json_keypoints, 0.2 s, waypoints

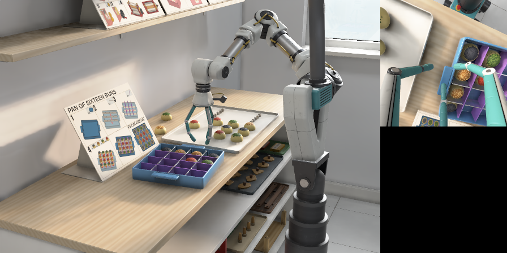R 463 12 74, 0 0 -100, 2 100 0, 56, tips 0 -35 199, 30 17 199, -29 17 199. Base. Camera -609 1709 821, 53 -79 -33, -83 -55 0
{"arm": {"points": [463.3, 11.4, 194.3, 462.6, -26.1, 74.2, 463.9, 49.8, 74.4], "thumb": [0.0, -34.6, 199.0], "index": [29.9, 17.2, 199.5], "middle": [-29.4, 17.2, 199.1]}, "base": [0.0, 0.0, 0.000]}

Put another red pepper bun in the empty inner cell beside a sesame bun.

{"arm": {"points": [479.0, -56.3, 191.3, 478.2, -94.8, 71.4, 479.4, -18.5, 71.1], "thumb": [0.0, -34.7, 199.0], "index": [30.0, 17.4, 199.5], "middle": [-29.6, 17.4, 199.1]}, "base": [-0.1, 0.2, 0.000]}
